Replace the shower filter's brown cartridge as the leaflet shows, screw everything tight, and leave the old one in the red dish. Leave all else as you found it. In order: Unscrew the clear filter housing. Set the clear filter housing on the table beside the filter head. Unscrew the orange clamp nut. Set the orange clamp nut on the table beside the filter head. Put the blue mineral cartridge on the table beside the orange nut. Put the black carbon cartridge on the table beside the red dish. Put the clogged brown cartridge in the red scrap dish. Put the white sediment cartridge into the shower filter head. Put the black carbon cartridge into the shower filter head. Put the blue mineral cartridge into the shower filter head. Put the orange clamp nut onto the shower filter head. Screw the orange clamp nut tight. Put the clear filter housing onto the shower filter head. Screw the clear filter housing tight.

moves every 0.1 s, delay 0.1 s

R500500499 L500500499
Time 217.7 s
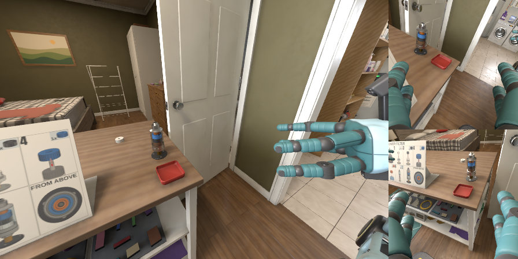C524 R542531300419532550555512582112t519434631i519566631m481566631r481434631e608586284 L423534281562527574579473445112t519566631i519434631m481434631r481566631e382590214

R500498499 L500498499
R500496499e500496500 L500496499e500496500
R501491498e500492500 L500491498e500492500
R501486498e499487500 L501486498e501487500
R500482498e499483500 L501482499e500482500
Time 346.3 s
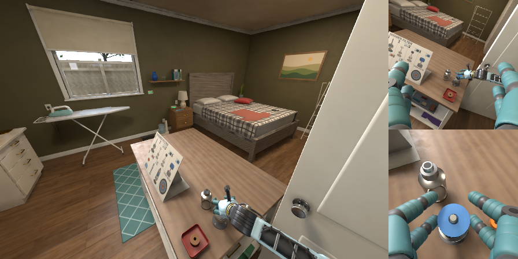C524 R533646354488566574599499517048t519467631i519532631m481529631r481472631e599609264 L423534281562527574579472445112t519566631i519434631m481434631r481566631e382590214

Rm500501499r500497500
Rm500503499r500497500
Rm500504499r500495500
Rm500506500r500495500
Rm500505501r500496501
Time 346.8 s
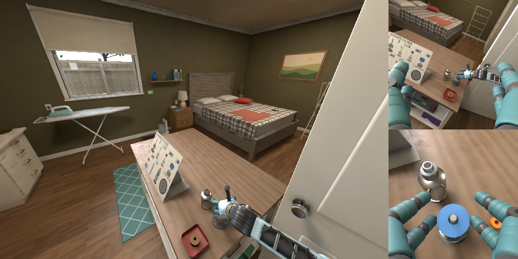C524 R533646354488566574599499517055t519464631i519536631m481532630r481468630e599609264 L423534281562527574579472445112t519566631i519434631m481434631r481566631e382590214

R501492499r500497501
R501479499
R506468500497493491500e514479520
R515464501492482477500e524457537
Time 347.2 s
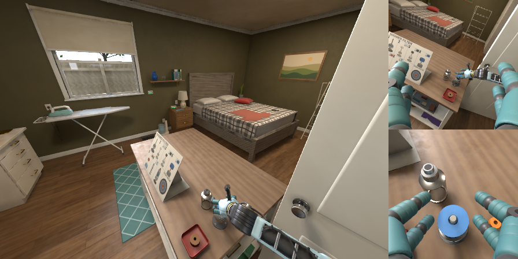C524 R534642354488566574598499517056t519464631i519536631m481536631r481464631e601607266 L423534281562527574579472445112t519566631i519434631m481434631r481566631e382590214

R527473503488471466500e529438544
R537489504485464461500
R541506506483460461500
R539516507482457464500
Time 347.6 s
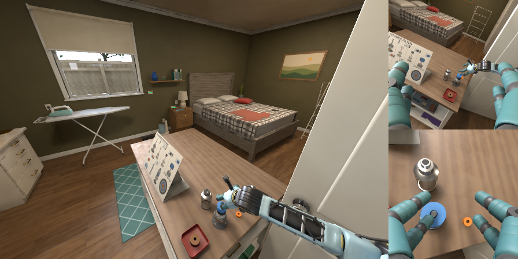C524 R543635355493579561581469550056t519464631i519536631m481536631r481464631e610586279 L423534281562527574579472445112t519566631i519434631m481434631r481566631e382591213

R536523508481454468500e502454526
R532527510480453472500e496478521
R529530511480451476500e489508516
R525533511479449480500
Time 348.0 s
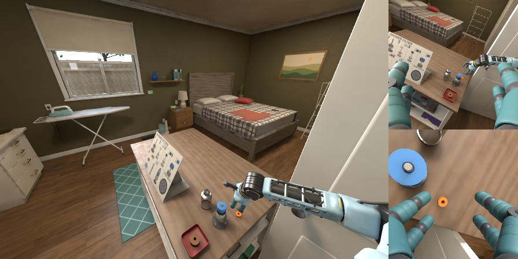C524 R555644358499592538528464589056t519464631i519536631m481536631r481464631e610576286 L423534281562527574579472445112t519566631i519434631m481434631r481566631e382590214

R519537510478447484500
R515539510478447489500
R511536509481452493500
R508529507485461496500
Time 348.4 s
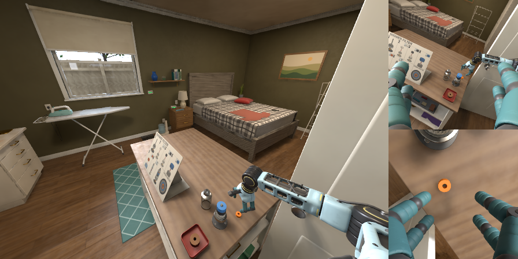C524 R562657361500599512466488593056t519464631i519536631m481536631r481464631e601589291 L423534280562527574579473445112t519566631i519434631m481434631r481566631e382590213

R505520503490473498500
R503510501495485499500
hold
hold
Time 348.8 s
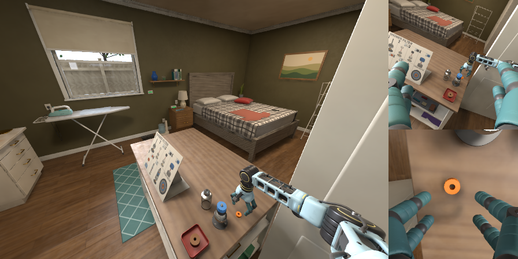C524 R564664362500600500439500579056t519464631i519536631m481536631r481464631e597593294 L423534280562527574579472445112t519566631i519434631m481434631r481566631e382590213

hold
hold
R500511499t500505500i500495500m500495500r500505500
R500522499
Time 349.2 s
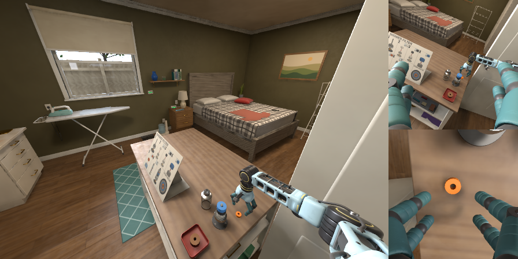C524 R564664362500600500438500579056t519464631i519536631m481536631r481464631e596593294 L423534280562527574579472445112t519566631i519434631m481434631r481566631e382590213

R500526499t500505500i500495500m500495500r500505500
R500523499t500504499i500494499m500494499r500506499
R500518499t500512498i500482496m500482496r500518496
R500513499t500504500i500494499m500493499r500507499
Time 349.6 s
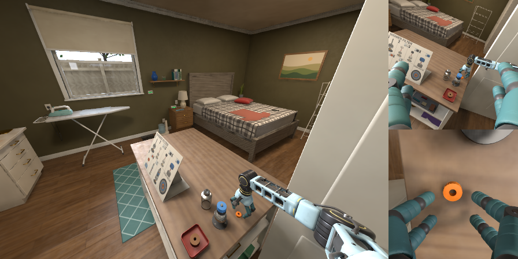C524 R564672362500600500438500579043t519470630i519529631m481530631r481470631e593597294 L423534280562527574579472445112t519566631i519434631m481434631r481566631e382590213

Rt500498501i500503501m500503501r500497501
R500503499
Rr500493501
hold
